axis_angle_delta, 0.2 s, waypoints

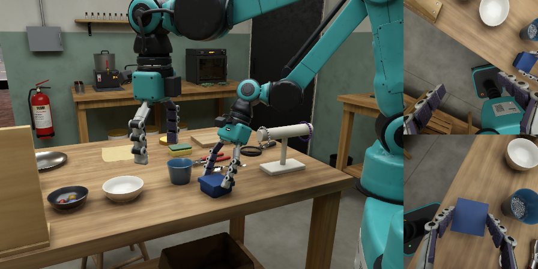R 481 -69 925, 24 39 -89, 83 -55 -1, 74. L 524 177 1079, 0 0 -100, 0 -100 0, 116. Camera 236 688 1295, 34 -89 -29, -93 -36 0

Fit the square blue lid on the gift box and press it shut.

right position: 0.0 0.2 -1.8; rotation: -0.91 0.37 0.17 3.1; gripper: 6.0
left position: 0.1 0.0 0.0
